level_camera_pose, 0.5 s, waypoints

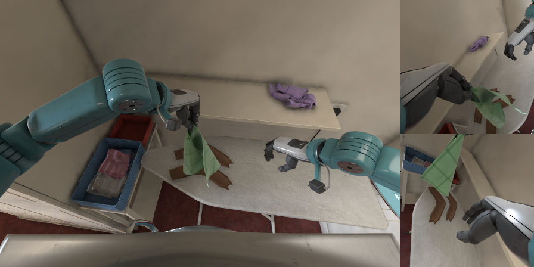R 236 506 250, 0 100 0, -58 0 82, 31, tips 15 24 125, 21 70 126, 4 70 126. L -22 382 302, 15 99 -6, -54 3 -84, 0, tips 15 -41 124, 21 -48 125, 4 -45 124. Base. Head 0 54. Camera 1698, 0 81 58, 100 0 0
R559626313500600500442500582031t500500500i500500500m500500500 L494596326515599494446503416000t500500500i500500500m500500500 B500500500 E500500

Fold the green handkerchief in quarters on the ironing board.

Rt500499500m500501500 L492595321501600500443501418000t505470485i497521489m501508494
